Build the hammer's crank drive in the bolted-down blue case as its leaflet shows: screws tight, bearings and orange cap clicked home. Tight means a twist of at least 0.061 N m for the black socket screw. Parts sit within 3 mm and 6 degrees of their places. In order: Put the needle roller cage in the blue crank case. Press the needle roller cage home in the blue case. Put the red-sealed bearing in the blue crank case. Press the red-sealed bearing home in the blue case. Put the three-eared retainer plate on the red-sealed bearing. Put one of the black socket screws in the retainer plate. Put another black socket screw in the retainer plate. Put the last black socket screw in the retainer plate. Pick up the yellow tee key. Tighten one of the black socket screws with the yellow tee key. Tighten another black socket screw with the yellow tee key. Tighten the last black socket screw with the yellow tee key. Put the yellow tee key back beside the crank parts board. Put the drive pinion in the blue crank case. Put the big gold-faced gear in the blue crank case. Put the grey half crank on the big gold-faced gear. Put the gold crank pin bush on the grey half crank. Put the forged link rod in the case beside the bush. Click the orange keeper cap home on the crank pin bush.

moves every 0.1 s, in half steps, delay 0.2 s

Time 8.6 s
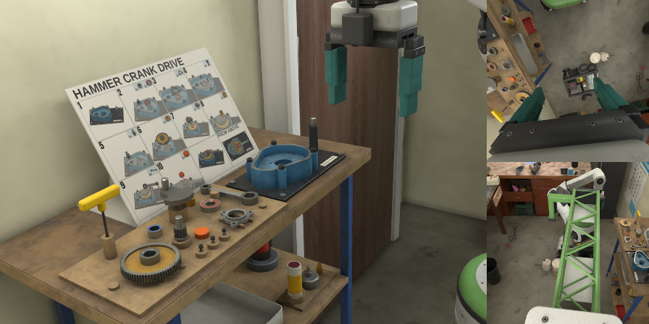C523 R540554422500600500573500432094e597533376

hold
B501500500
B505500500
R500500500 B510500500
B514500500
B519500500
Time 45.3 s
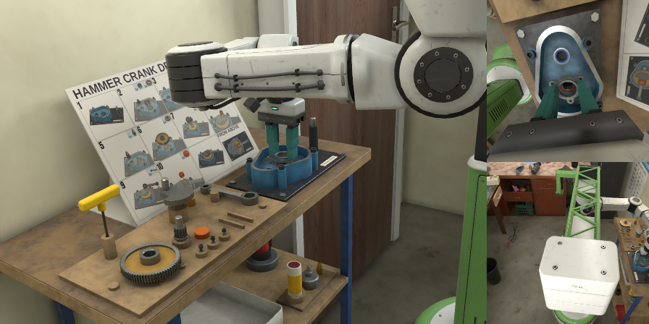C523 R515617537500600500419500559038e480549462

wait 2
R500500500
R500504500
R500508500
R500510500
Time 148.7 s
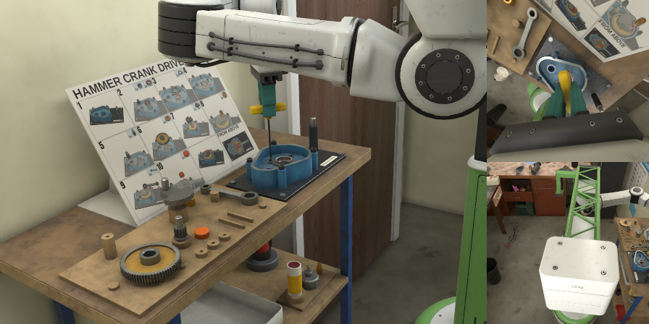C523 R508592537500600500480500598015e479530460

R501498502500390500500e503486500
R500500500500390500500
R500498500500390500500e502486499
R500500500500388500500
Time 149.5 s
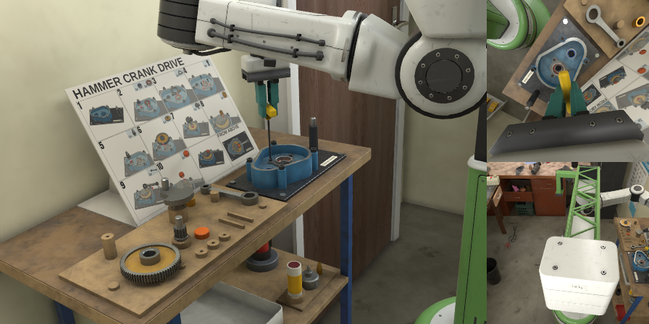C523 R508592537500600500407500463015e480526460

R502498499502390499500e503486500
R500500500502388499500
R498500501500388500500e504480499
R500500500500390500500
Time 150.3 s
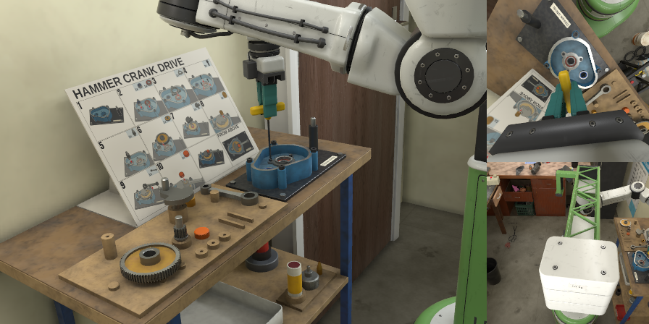C523 R508592537500600500544500410015e482519460

R502506499
R500506500500500500500
R501504502
hold
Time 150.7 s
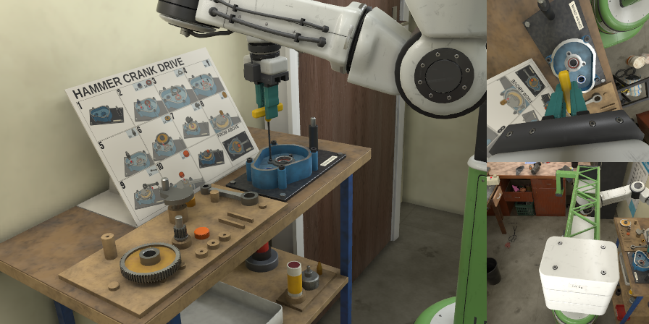C523 R508593537500600501560500420015e482519460

hold
R500502500500546500500e499502498
R500502500500592500500
R500502500500608500500e494520499
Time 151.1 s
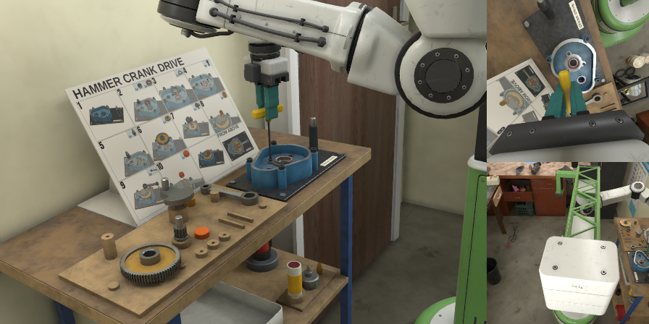C523 R508593537500600500557500418015e482519461

R500502500500610500500
R500502500502612499500e495514496
R500502500500612497500
R500502500500612500500
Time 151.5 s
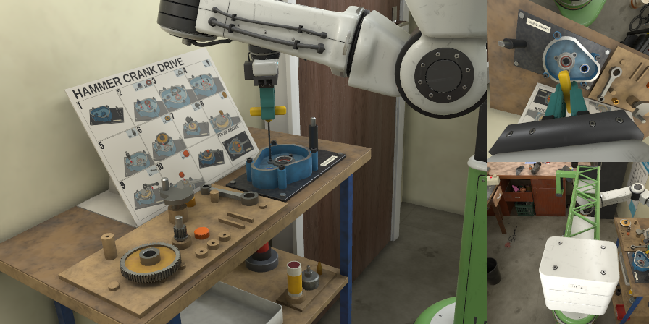C523 R508593537500600500481500402015e481522460

R500502500500610500500e497514500
R500502500502610499500
R500502500502612499500e497512500
R500502500500612500500
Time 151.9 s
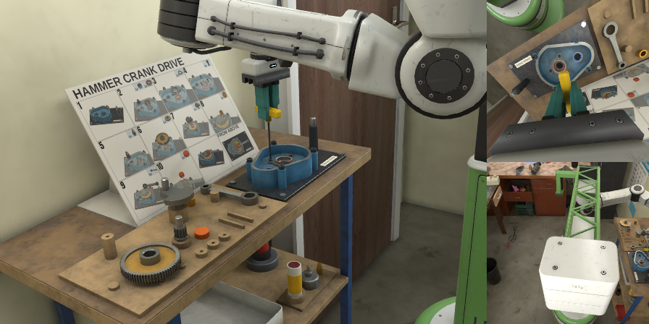C523 R508593537500600500415500447015e480525460

R501502502500610500500e498512501
R500502500500610500500
R500502500502610499500e498508497
R500502500502610499500
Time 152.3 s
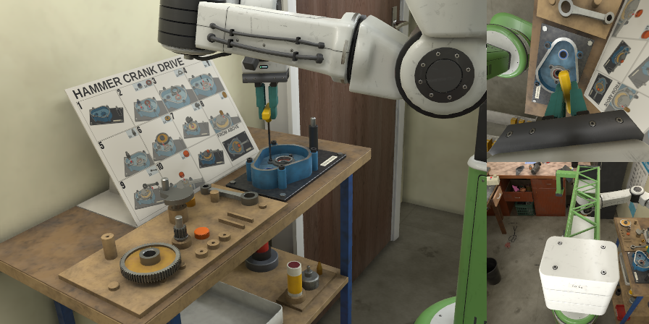C523 R508593537500600499404500527015e480528460

R500502500502610499500
R501502502500612500500e500510503
R501502502500612500500
R502502499502610499500e498506497
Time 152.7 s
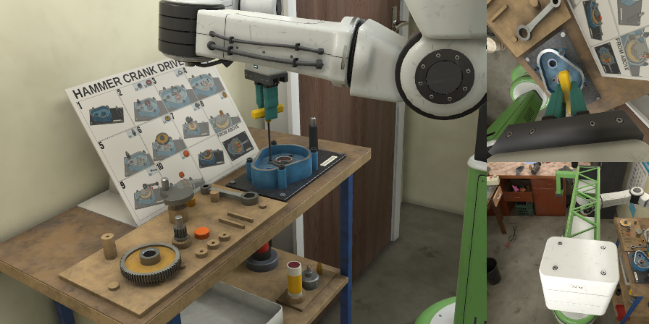C523 R508593537500600500454500589015e480530460

R500502500502610499500
R500502500502610499500
R500502500500610500500e498508497
R500502500502610499500
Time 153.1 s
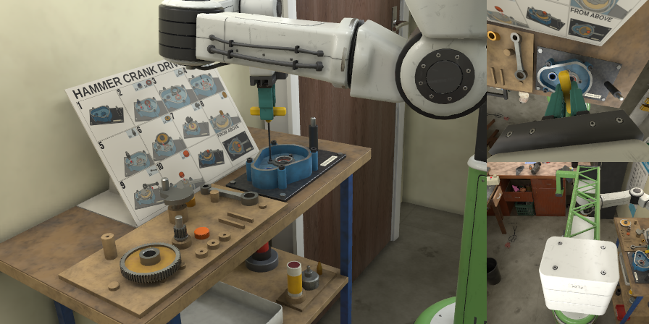C523 R508593537500600500534500594015e479531460

R500502500500612500500e499504498
R500502500500612500500
R500500500500602500500e499504498
R500494500500564500500
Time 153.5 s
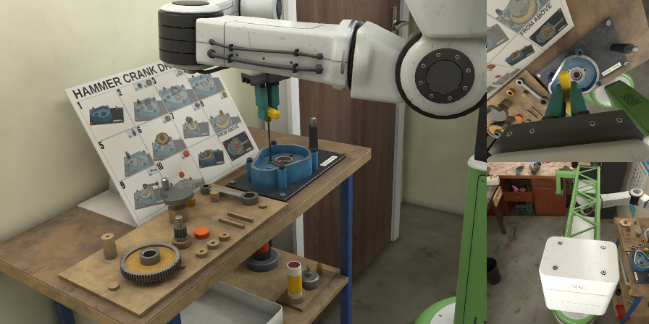C523 R508593537500600500592500538015e479533460

R500488500500516500500
R500488500500458500500
R502494499500414500500e501494502
R502500499500394500500e502490503
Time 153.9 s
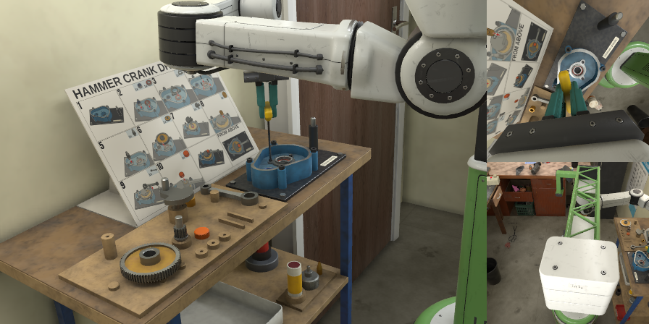C523 R508592537500600500600500507015e479533460

R500500500500390500500
R500500500500390500500e502492503
R500500500500390500500
R501498502500390500500e502492503
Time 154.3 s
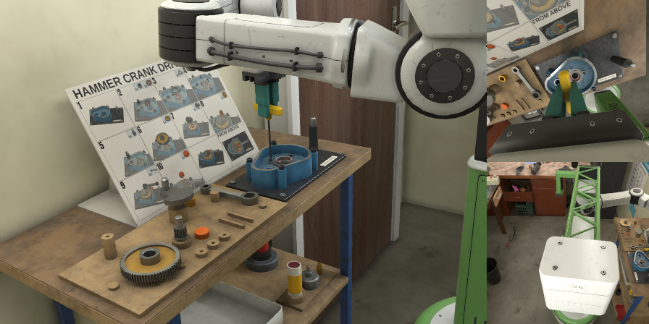C523 R508592537500600500566500575015e479532460

R500498500500390500500
R500498500500390500500e500486497
R500500500500388500500
R500500500500388500500e502486499
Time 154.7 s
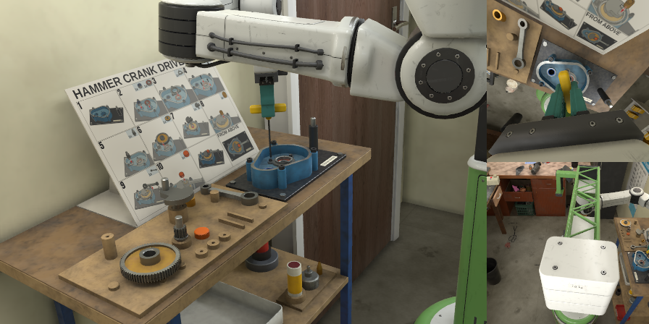C523 R508592537500600500491500600015e479531460

R502500499500390500500
R502498499500390500500
R500498500500390500500e502488499
R500500500500390500500
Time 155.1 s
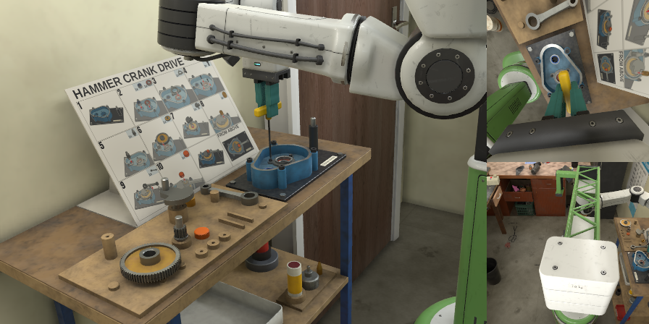C523 R508592537500600500420500560015e480528460

R500500500500390500500e503486500
R500500500499390498500
R500498500500388500500e503486500
R500500500500388500500
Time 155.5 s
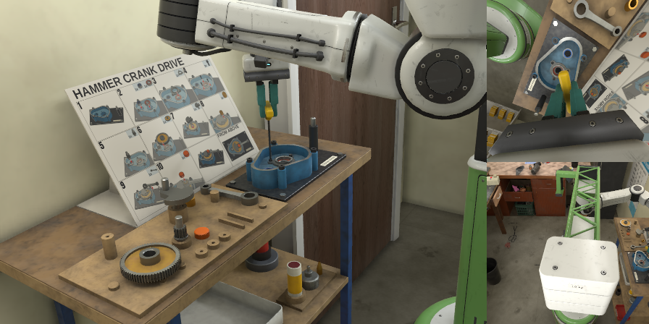C523 R508592537500600500400500493015e480526460

R500498500500390500500e504484502
R500500500500390500500
R500498500500390500500e504480499
R502500499502390499500
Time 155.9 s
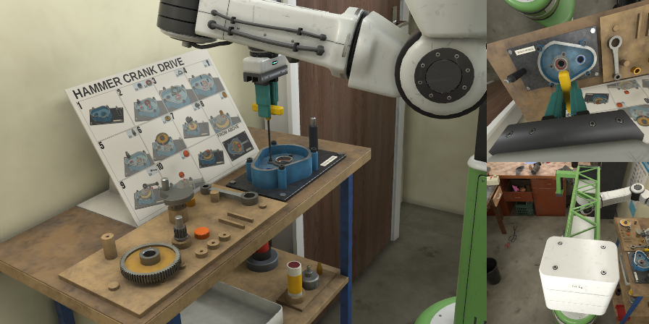C523 R508592537500600500446500416015e481523460

R500498500500390500500e504482499
R500498500500390500500
R500500500500396500500e506482501
R500504500500434500500
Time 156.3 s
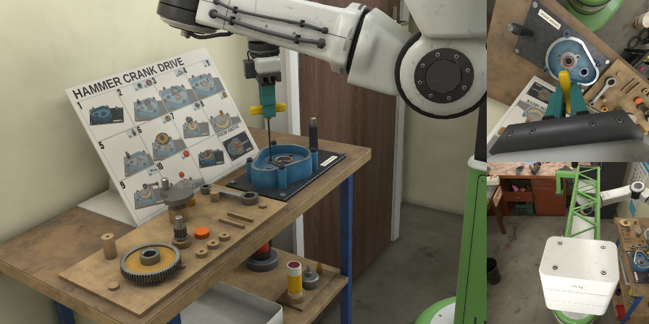C523 R508592537500600500525500403015e482519460

R501504502500476500500
R500506500
R500508500
hold
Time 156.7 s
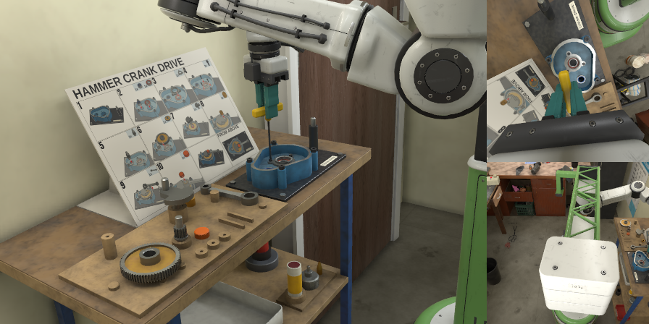C523 R508593537500600500561500420015e483517461

hold
R500502500500546500500
R500502500500592500500e496516501
R500502500500610500500
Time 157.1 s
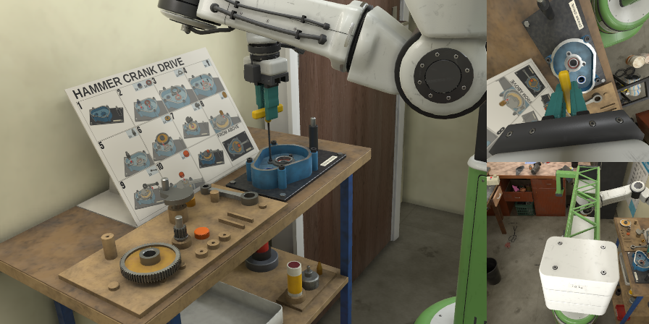C523 R508593537500600500557500418015e482518461

R500502500500610500500e495514496
R500502500500610500500
R500502500500612500500e495516496
R500502500502612499500
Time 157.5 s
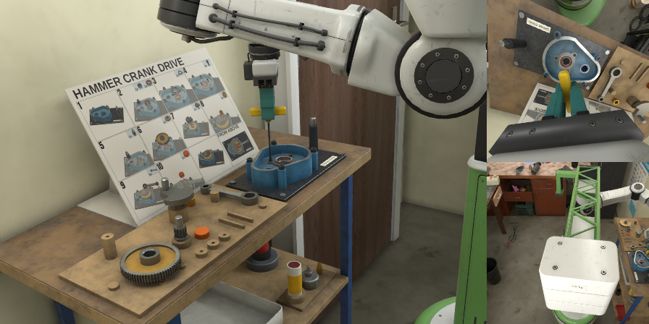C523 R508593537500600500481500402015e481521461

R500502500502612499500e495514496
R500502500500612500500
R501502502500612500500e497514500
R500502500500612500500
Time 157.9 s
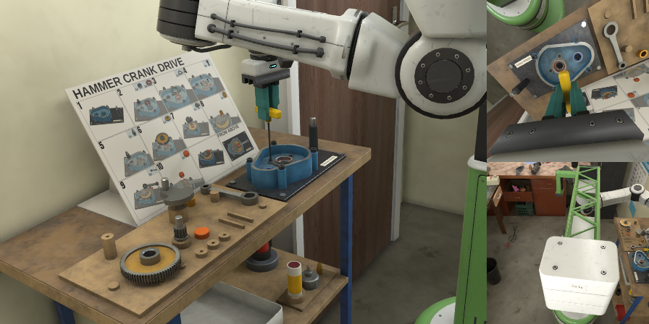C523 R508593537500600500415500447015e480524460

R500502500502610499500e497514500
R500502500502610499500
R500502500500612500500e498514501
R501502502500612500500e500510503
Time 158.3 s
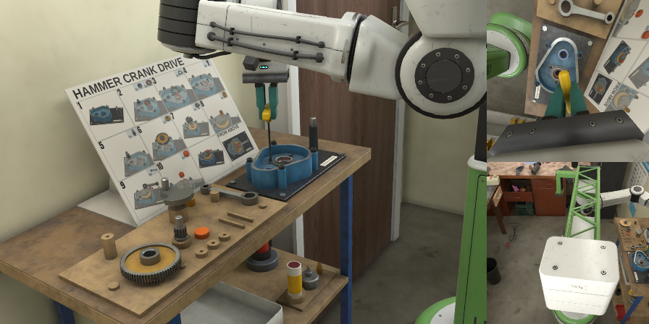C523 R508593537500600500404500526015e480527460

R500502500500610500500
R500502500502610499500e496510495
R500502500502612499500
R500502500500612500500e498508497
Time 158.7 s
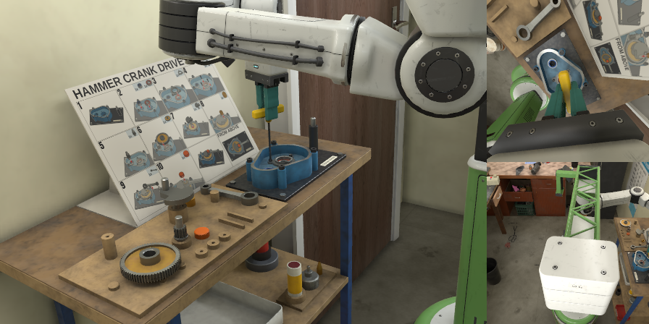C523 R508593537499600499445500584015e480530460

R501502502500612500500
R500502500500610500500e499506498
R500502500500606500500
R500500500500460500500
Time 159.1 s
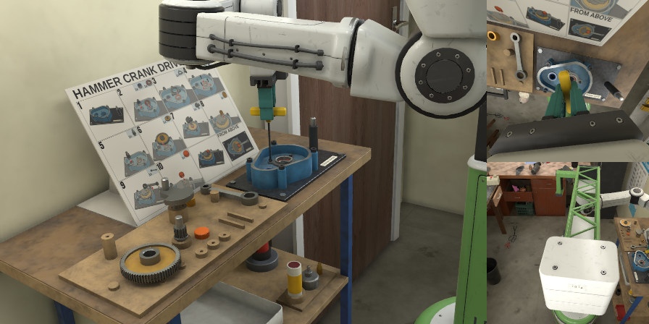C523 R508593537499600500534500594015e479531460

hold
hold
hold
R500500500500498500500
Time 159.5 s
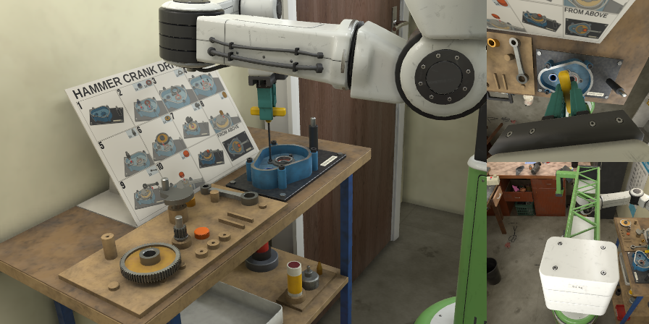C523 R508593537500600500528500596015e479532460

R500500500500506500500
R500500500500518500500e501492502
R500492500500522500500
R500478500
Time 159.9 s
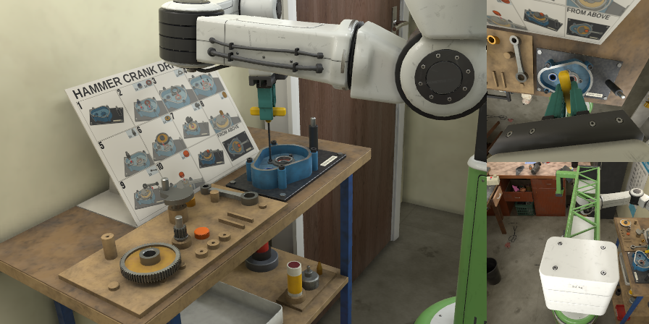C523 R508593537500600500531500595015e479533460

R502472499500482500500
R502478499500440500500
R503486498500410500500e502484499
R506488495500398500500e503482500
